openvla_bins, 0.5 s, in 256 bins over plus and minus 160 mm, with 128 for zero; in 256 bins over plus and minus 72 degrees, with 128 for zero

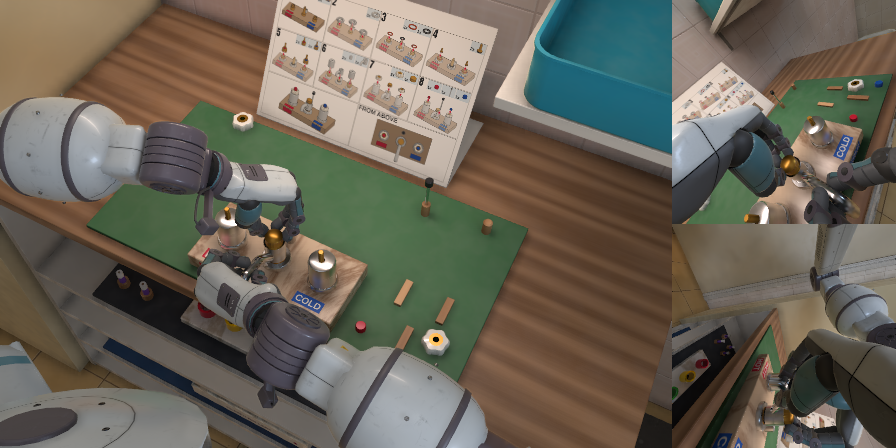R -140 77 1109, 15 -21 97, -92 -39 6, 7, tips 20 41 153, 29 70 154, 6 67 150. L -100 11 1155, 2 58 81, -88 40 -26, 8, tips 9 -43 150, 35 -74 155, 9 -68 153. Base. Camera 1043, -1 -60 -80

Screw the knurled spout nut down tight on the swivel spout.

128 127 128 128 128 128 0 128 125 129 128 129 128 128 128 128 128 125 129 129 128 128 0 130 132 129 128 126 129 128 127 129 128 128 128
